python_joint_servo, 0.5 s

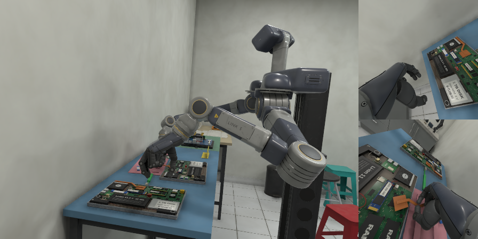R joints 27 73 -94 66 106 -55 -56, 537 -33 28, 0 0 -100, 9 100 0, 0, tips 17 35 107, 19 54 108, 7 43 64, -10 41 57, -21 41 52. L joints 93 65 -74 109 58 -77 19, 434 427 152, 0 0 -100, -98 -20 0, 52, tips 15 -13 124, 24 -80 125, 7 -80 125, -10 -40 66, -22 -39 60. Torso joints 603. Base. Camera 260 1132 404, 17 -98 -11, -98 -18 7
right.servo_j([0.467, 1.272, -1.641, 1.150, 1.850, -0.957, -0.975])
right.gripper.move(0.000)
right.move_thumb(0.017, 0.035, 0.107)
right.move_index(0.019, 0.054, 0.108)
right.move_middle(0.007, 0.043, 0.064)
right.move_ring(-0.010, 0.041, 0.057)
right.move_little(-0.021, 0.041, 0.052)
left.servo_j([1.619, 1.134, -1.289, 1.903, 1.004, -1.345, 0.334])
left.gripper.move(0.052)
left.move_thumb(0.015, -0.013, 0.124)
left.move_index(0.024, -0.080, 0.125)
left.move_middle(0.007, -0.080, 0.125)
left.move_ring(-0.010, -0.040, 0.066)
left.move_little(-0.022, -0.039, 0.060)
torso.move(0.603)
base.move(0.000, 0.000, 0.000)

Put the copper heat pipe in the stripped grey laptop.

right.servo_j([0.239, 1.284, -1.562, 0.862, 1.992, -1.311, -1.490])
right.move_thumb(0.019, 0.042, 0.103)
right.move_index(0.020, 0.047, 0.105)
right.move_middle(0.007, 0.044, 0.063)
right.move_ring(-0.011, 0.042, 0.056)
right.move_little(-0.021, 0.042, 0.052)
left.servo_j([1.620, 1.134, -1.290, 1.904, 1.004, -1.345, 0.334])
left.move_little(-0.021, -0.039, 0.060)
